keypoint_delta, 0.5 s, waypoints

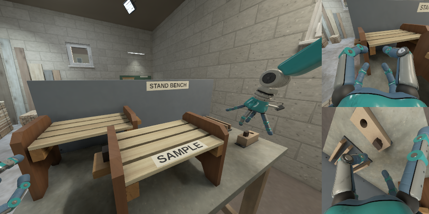R 408 206 486, -15 95 26, -85 1 -52, 50, tips 0 -31 123, 96 0 109, 0 32 123, -95 0 110. L -293 169 160, -20 3 98, 72 -68 17, 48, tips 0 31 123, 31 0 123, 0 -31 124, -31 0 123. Base. Head -35 15. Camera 329, 0 26 97, 100 0 0

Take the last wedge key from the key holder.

R518518501511501499498501503t500500500i500500500m500501500r498500498 L500500500496503500503497501t500500500i500500500m500500500r500500500 B500500500
